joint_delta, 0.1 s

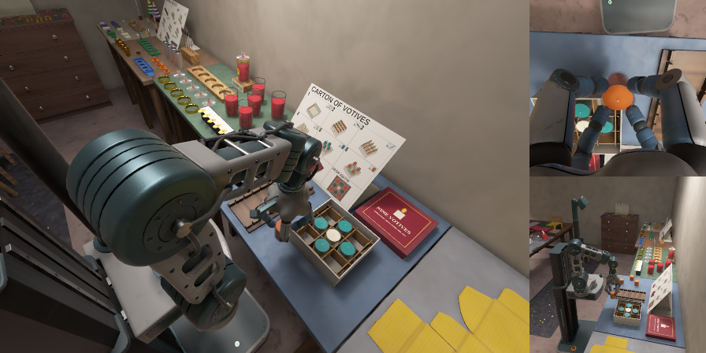R joints 93 -100 -12 132 0 60 -34, 298 -134 144, 0 0 -100, 75 66 0, 40, tips 0 -29 157, 30 0 156, 0 29 157, -29 0 157. Torso joints 544. Base. Camera 18 -337 694, 48 49 -73, 74 -67 4

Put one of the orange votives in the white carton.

R501587542450501511412485t500510496i484500493m500483493r516500493 B500500500
